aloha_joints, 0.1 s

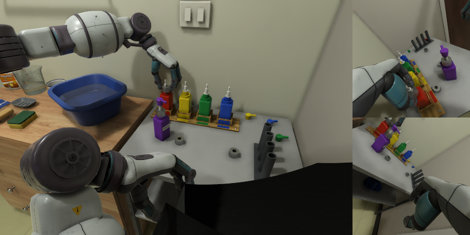R joints 16 -5 -52 138 -67 -115 19, 378 -19 910, 0 -39 -92, 95 -29 12, 50, tips 22 23 154, 30 93 155, 6 93 154. L joints 94 42 -70 69 106 -73 -63, 833 239 941, -1 1 -100, -13 99 1, 27, tips 20 -32 153, 30 -82 155, 5 -76 154. Torso joints 478. Base. Camera 163 -145 1306, 74 37 -57, 44 -90 -2
[1.634, 0.729, -1.224, 1.197, 1.857, -1.266, -1.100, 0.23, 0.020, -0.032, 0.153, 0.030, -0.082, 0.155, 0.005, -0.076, 0.154, 0.284, -0.080, -0.908, 2.414, -1.174, -2.008, 0.332, 0.42, 0.022, 0.023, 0.154, 0.030, 0.093, 0.155, 0.006, 0.093, 0.154, 0.478, 0.000, 0.000, 0.000]

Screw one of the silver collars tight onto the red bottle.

[1.626, 0.820, -1.266, 1.366, 1.724, -1.040, -0.677, 0.26, 0.021, -0.029, 0.153, 0.030, -0.086, 0.155, 0.005, -0.080, 0.154, 0.285, -0.080, -0.907, 2.414, -1.174, -2.008, 0.331, 0.42, 0.022, 0.023, 0.154, 0.030, 0.092, 0.155, 0.006, 0.094, 0.154, 0.478, 0.000, 0.000, 0.000]
